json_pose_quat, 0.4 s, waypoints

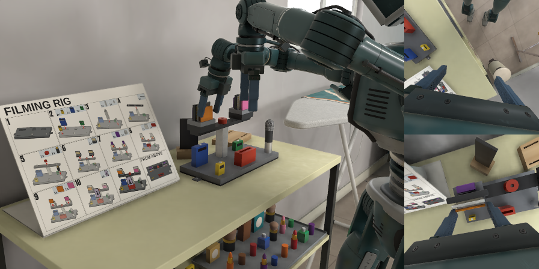R 484 -349 217, 19 -20 -96, -72 -70 0, 68. L 416 -12 323, 0 0 -100, 0 100 0, 110. Base. Camera 597 971 534, -7 -96 -29, -100 7 1
{"right": {"position": [0.484, -0.349, 0.217], "rotation": [0.054, 0.913, -0.385, 0.128], "gripper": 0.068}, "left": {"position": [0.416, -0.012, 0.323], "rotation": [0.000, 0.000, -1.000, 0.000], "gripper": 0.110}, "base": [0.000, 0.000, 0.000]}

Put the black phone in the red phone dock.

{"right": {"position": [0.488, -0.358, 0.267], "rotation": [0.044, 0.903, -0.411, 0.118]}}
